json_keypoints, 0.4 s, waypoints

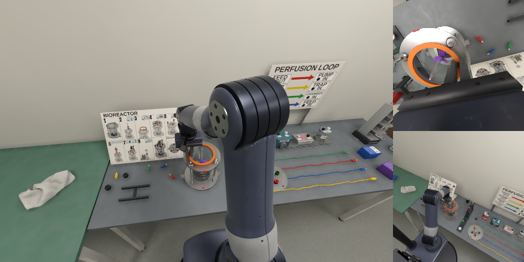R 468 126 195, 0 0 -100, -1 100 0, 10. Base. Head -7 44. Camera 23 145 763, 72 -8 -69, -11 -99 0
{"arm": {"points": [468.4, 126.2, 315.0, 468.1, 111.5, 195.0, 467.6, 141.0, 195.0]}, "base": [0.0, 0.0, 0.000], "head": [-0.115, 0.760]}

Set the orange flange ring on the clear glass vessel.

{"arm": {"points": [467.9, 126.1, 314.4, 467.6, 105.8, 194.4, 467.0, 146.5, 194.5]}, "base": [0.0, -0.1, 0.000]}
